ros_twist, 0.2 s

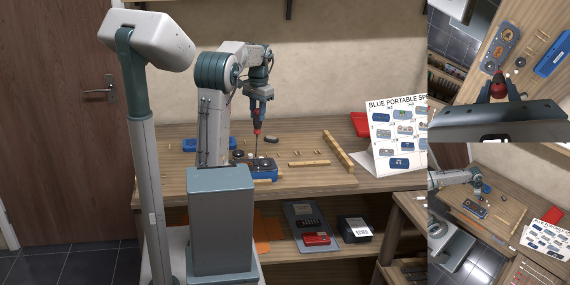R 416 -201 267, 0 -1 -100, 83 56 -1, 31. Base. Camera -734 58 820, 87 -7 -49, -10 -99 -2

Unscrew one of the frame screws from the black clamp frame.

twist: {linear: {x: 0.003, y: 0.001, z: 0.002}, angular: {x: 0.00, y: 0.00, z: -2.21}}
gripper: {position: 0.000}
cmd_vel: {linear: {x: 0.000, y: 0.000}, angular: {z: 0.00}}
